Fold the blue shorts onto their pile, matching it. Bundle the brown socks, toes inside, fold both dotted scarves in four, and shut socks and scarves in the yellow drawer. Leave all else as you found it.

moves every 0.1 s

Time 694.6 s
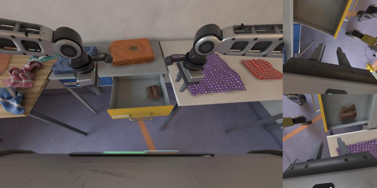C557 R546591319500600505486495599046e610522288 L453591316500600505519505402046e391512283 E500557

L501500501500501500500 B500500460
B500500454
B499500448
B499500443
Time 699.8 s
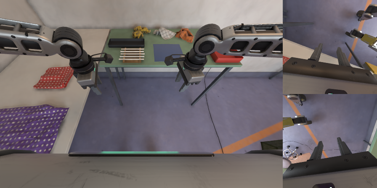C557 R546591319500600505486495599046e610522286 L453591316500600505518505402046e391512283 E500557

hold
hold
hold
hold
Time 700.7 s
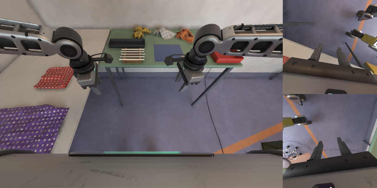C557 R546591319500600505486495599046e610522286 L453591316500600505518505402046e392512285 E500557

B505500519
B507500525
B509500531
R499500500 B511500538
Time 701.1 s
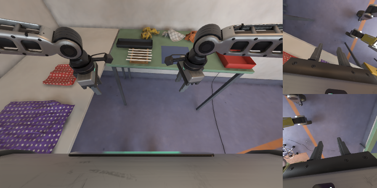C557 R546591319500600505486495599046e611522285 L453591316500600505518505402046e392512285 E500557

L499500500 B512501544
B513501550
B515501555
B517501560
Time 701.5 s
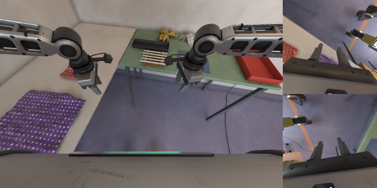C557 R545590319500600505486495599046e612522284 L453591316500600505518505402046e393512286 E500557

R500500501 B518501565
B519501569
R499500500 B520501573
B521501576
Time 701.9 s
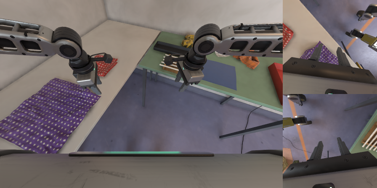C557 R545591319500600505486495599046e612522283 L453591316500600505518505402046e393512286 E500557

B522502579
L499500499 B523502581
B523502583
B523502585
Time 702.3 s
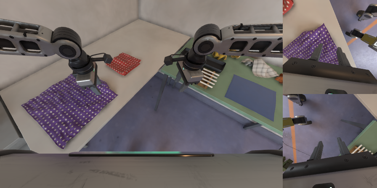C557 R545591319500600505486495599046e612522282 L453591315500600505518505402046e393512286 E500557

B523502585
B524502585
B524502584
B523501583
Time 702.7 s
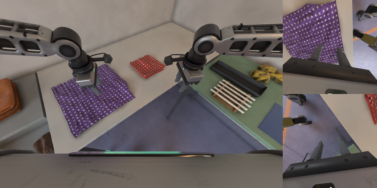C557 R545591319500600505486495599046e612522282 L453591315500600505518505402046e393512286 E500557

B522501581
B521502579
B521502576
B520501573
